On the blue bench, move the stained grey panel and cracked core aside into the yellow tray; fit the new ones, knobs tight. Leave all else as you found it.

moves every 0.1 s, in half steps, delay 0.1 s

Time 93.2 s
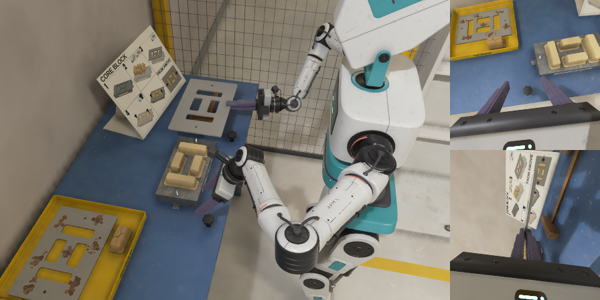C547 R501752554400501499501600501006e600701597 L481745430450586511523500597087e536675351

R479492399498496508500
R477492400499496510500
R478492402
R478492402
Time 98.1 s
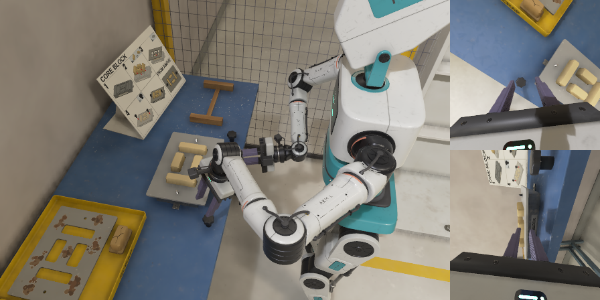C547 R501764494401514495515596478024e575730564 L483751429475597505444481581056e530676357

R510484566454516451500 L505514497506438477500
R503488563460522450500 L505514497503438476500
R498492559466526448500 L503512498501444480500
R497494554470532448500 L503510501499452484500
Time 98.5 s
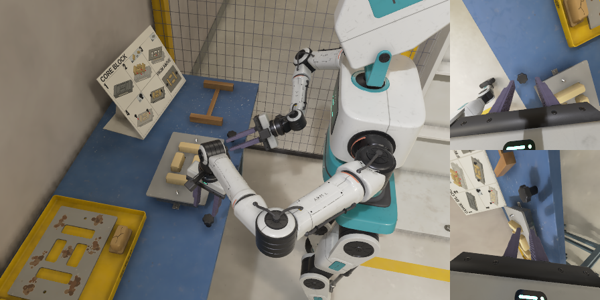C547 R503761508412548497542572445024e581718581 L484754429492600502411492546056e526678361

R499496549473536448500 L502508499500464488500
R501498545475540447500 L502506499499476491500
R501496542479544449500 L502502499499488496500
R504494536480546451500
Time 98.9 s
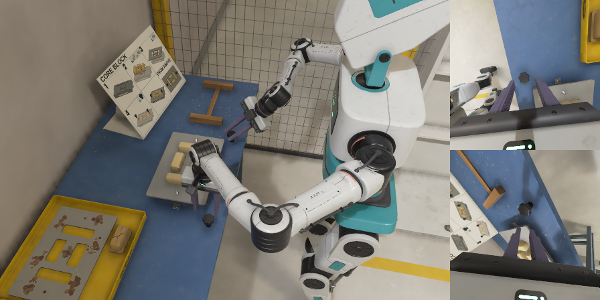C547 R502760519437578505544541420024e577708584 L484756428500600500403500522056e524680365

R508494531481548453500
R512494526480550455500
R513492520481552460500
R514490517482554462500
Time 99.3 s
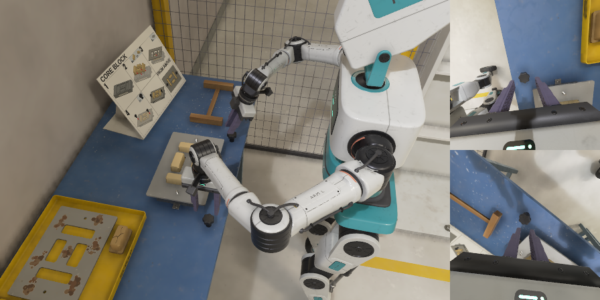C547 R503758525467594509525518405024e569704580 L485756429500600500402500522056e524680365

R513490513484552468500
R513492508485546474500
R513494506488534482500 L500500500
R508496504492524488500
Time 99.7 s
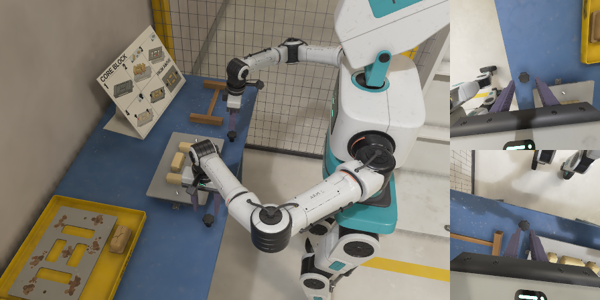C547 R507756528496600502486502401024e564704576 L484756429500600500403500522056e524680365

R504498502
hold
R500500500500500500500
hold
R498500501500500500532 L500504500
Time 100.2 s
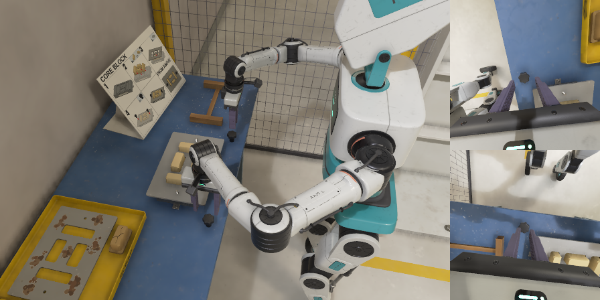C547 R508756528500600500478500402024e564704575 L484756428500600500403500522056e524680365

L503524501500498500500e500502500
R500502500 L507546503500496500500
R500510500500506500500 L507554503
R498522501500514500500 L503552501
